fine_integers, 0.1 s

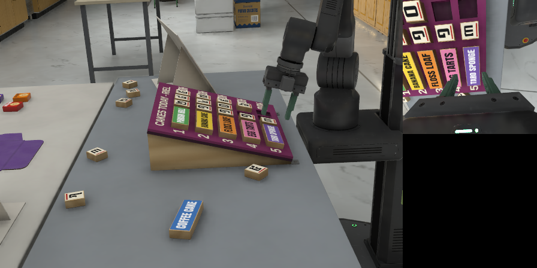R 287 254 915, 26 0 -97, -97 -1 -26, 56. Base. Camera 461 1640 1424, 2 -93 -38, -100 0 -5
28674,25443,91528,-20932,20702,-2707,5617,0,0,0

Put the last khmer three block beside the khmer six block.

28672,25397,93805,-20913,20711,-2706,5617,0,0,0
